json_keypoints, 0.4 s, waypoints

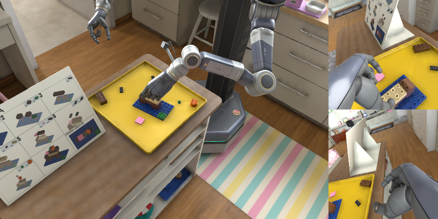R 520 -332 165, 21 79 -57, 97 -25 0, 23, tips 15 20 125, 15 73 125, 7 44 74, -10 41 66, -22 39 59. L 570 28 109, -3 -38 -92, -100 7 0, 40, tips 16 -8 120, 16 -82 116, 6 -43 74, -10 -40 66, -21 -39 60. Base. Camera 1109 572 916, -49 -42 -77, -68 73 3
{"right": {"points": [494.8, -427.6, 233.3, 499.0, -326.8, 164.8, 540.7, -337.8, 164.8], "thumb": [15.3, 20.2, 124.7], "index": [15.5, 73.0, 125.0], "middle": [6.5, 43.7, 73.8], "ring": [-9.6, 40.6, 65.7], "little": [-21.6, 39.0, 59.1]}, "left": {"points": [572.9, 74.5, 219.8, 539.7, 30.3, 109.2, 599.4, 26.2, 109.0], "thumb": [15.5, -7.7, 120.1], "index": [15.9, -82.0, 115.7], "middle": [6.4, -43.1, 73.8], "ring": [-10.0, -39.9, 65.6], "little": [-21.1, -39.0, 59.5]}, "base": [0.0, 0.0, 0.000]}

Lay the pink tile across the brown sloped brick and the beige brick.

{"right": {"points": [494.6, -427.7, 233.3, 498.7, -326.9, 164.8, 540.6, -337.9, 164.8], "thumb": [15.4, 20.3, 124.7], "index": [15.2, 72.6, 125.0], "middle": [6.5, 43.8, 73.3], "ring": [-9.7, 40.6, 65.5], "little": [-21.3, 39.1, 58.7]}, "left": {"points": [600.1, 60.6, 218.1, 567.4, 38.6, 102.4, 611.2, 22.8, 102.4], "thumb": [16.5, -17.7, 106.1], "index": [16.5, -75.3, 107.5], "middle": [6.3, -43.1, 73.9], "ring": [-10.1, -39.9, 65.5], "little": [-21.4, -39.4, 59.3]}, "base": [0.0, -0.1, 0.000]}
